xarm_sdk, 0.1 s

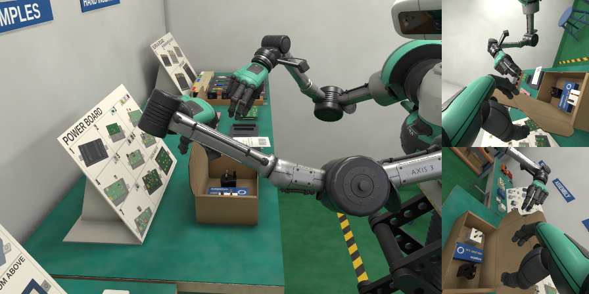R 535 -111 225, 38 14 -92, 30 92 26, 61, tips 15 9 125, 24 85 125, 6 85 125, -10 40 66, -21 39 60. L 621 102 242, 23 -57 -79, 55 75 -37, 60, tips 15 -9 125, 24 -84 125, 6 -85 126, -10 -41 66, -21 -39 59. Base. Camera 487 858 571, 10 -90 -42, -100 -9 -3
right.set_servo_cartesian([535.0, -110.6, 224.8, 164.1, 17.8, 156.7])
right.set_gripper_position(540)
right.move_thumb(14.9, 8.7, 124.5)
right.move_index(23.9, 84.6, 125.2)
right.move_middle(6.1, 84.8, 125.5)
right.move_ring(-9.7, 40.2, 66.0)
right.move_little(-21.0, 38.8, 59.9)
left.set_servo_cartesian([621.3, 101.9, 242.2, -154.7, 29.1, 156.7])
left.set_gripper_position(535)
left.move_thumb(14.8, -9.0, 124.7)
left.move_index(24.1, -84.3, 125.3)
left.move_middle(6.3, -84.6, 125.5)
left.move_ring(-9.6, -40.6, 65.8)
left.move_little(-21.4, -38.5, 59.1)
base.move(0.0, 0.0, 0.0)

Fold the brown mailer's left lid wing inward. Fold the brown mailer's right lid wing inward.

right.set_servo_cartesian([556.0, -131.3, 240.8, 162.0, 20.7, 169.0])
right.set_gripper_position(539)
right.move_thumb(15.0, 8.9, 124.5)
right.move_index(23.9, 84.7, 125.2)
right.move_middle(6.1, 85.0, 125.5)
right.move_ring(-9.7, 40.3, 66.0)
right.move_little(-20.7, 38.7, 59.9)
left.set_servo_cartesian([621.7, 102.0, 242.1, -154.8, 29.1, 156.8])
left.move_thumb(14.9, -8.7, 124.8)
left.move_index(24.1, -84.5, 125.3)
left.move_middle(6.2, -84.8, 125.6)
left.move_ring(-9.6, -40.5, 65.2)
left.move_little(-21.2, -38.5, 59.1)
